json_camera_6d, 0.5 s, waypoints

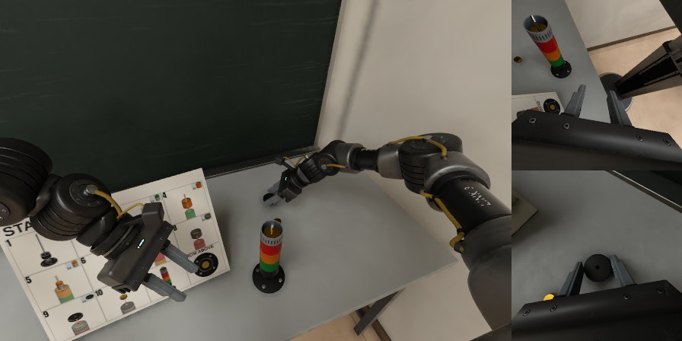R 51 92 860, -63 49 61, 22 -64 74, 49. L -124 191 418, 63 67 39, -22 64 -74, 40. Base. Head -17 41. Camera 659, 0 -75 -66
{"right": {"position": [0.051, 0.092, 0.860], "rotation": [-0.747, -0.596, -0.295, 0.219, -0.639, 0.737], "gripper": 0.049}, "left": {"position": [-0.124, 0.191, 0.418], "rotation": [0.747, -0.374, -0.551, -0.224, 0.638, -0.737], "gripper": 0.040}, "base": [0.000, 0.000, 0.000], "head": [-0.296, 0.717]}

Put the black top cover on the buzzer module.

{"right": {"position": [0.047, 0.055, 0.769], "rotation": [-0.762, -0.529, -0.373, 0.089, -0.657, 0.749], "gripper": 0.043}, "left": {"position": [-0.124, 0.191, 0.417], "rotation": [0.746, -0.373, -0.551, -0.224, 0.639, -0.736], "gripper": 0.040}, "base": [0.000, 0.000, 0.000], "head": [-0.295, 0.716]}
